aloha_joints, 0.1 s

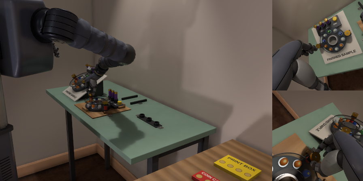R joints 67 15 -93 71 93 -43 -37, 531 58 69, 0 -1 -100, 10 100 -1, 10, tips 14 30 123, 15 65 125, 7 44 71, -10 40 63, -21 40 57. L joints 40 81 -40 129 63 -65 38, 461 315 274, 1 0 -100, -99 17 -1, 96, tips 15 12 123, 21 -106 124, 4 -106 125, -13 -107 122, -28 -104 102. Torso joints 781. Base. Camera -576 -919 526, 82 49 -29, 52 -86 1
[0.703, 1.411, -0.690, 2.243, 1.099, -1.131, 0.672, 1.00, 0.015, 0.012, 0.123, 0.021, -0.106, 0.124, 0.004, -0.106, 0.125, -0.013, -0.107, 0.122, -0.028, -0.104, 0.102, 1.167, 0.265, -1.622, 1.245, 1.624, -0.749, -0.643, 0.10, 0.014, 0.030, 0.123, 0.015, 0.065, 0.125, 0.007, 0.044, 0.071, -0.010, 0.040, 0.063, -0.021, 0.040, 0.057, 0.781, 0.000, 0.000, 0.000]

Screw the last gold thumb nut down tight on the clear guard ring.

[0.705, 1.409, -0.689, 2.246, 1.098, -1.135, 0.674, 1.00, 0.015, 0.012, 0.123, 0.021, -0.106, 0.124, 0.004, -0.106, 0.125, -0.013, -0.107, 0.122, -0.028, -0.104, 0.102, 1.191, 0.309, -1.693, 1.390, 1.279, -0.643, -0.052, 0.00, 0.017, 0.049, 0.117, 0.018, 0.043, 0.117, 0.007, 0.044, 0.069, -0.010, 0.040, 0.061, -0.021, 0.040, 0.055, 0.780, 0.000, 0.000, -0.001]
